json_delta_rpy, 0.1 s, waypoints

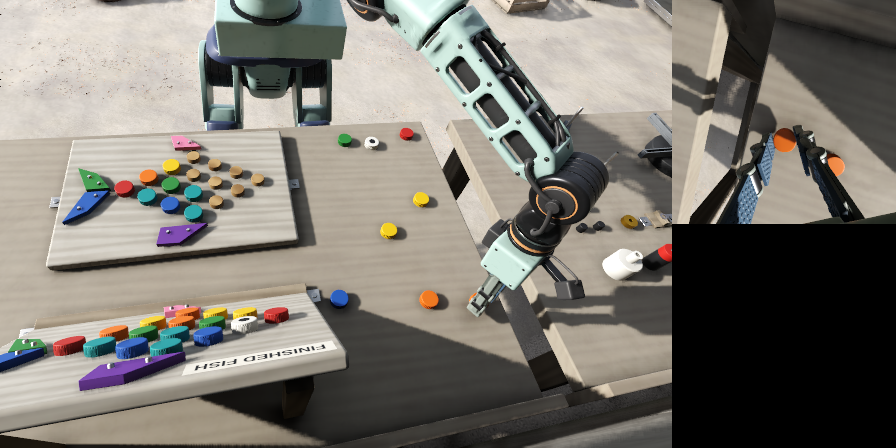R 658 347 44, 9 7 -99, 55 -83 -1, 30. Base. Camera 868 -23 639, -53 18 -83, 14 98 13

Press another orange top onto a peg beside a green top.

{"arm": {"position": {"x": -13.8, "y": -22.7, "z": 26.0}, "rotation": {"roll": 0.0, "pitch": 0.1, "yaw": 0.1}, "grip": 0.00}, "base": {"forward": 0.3, "left": -0.1, "turn_left": 0.0}}
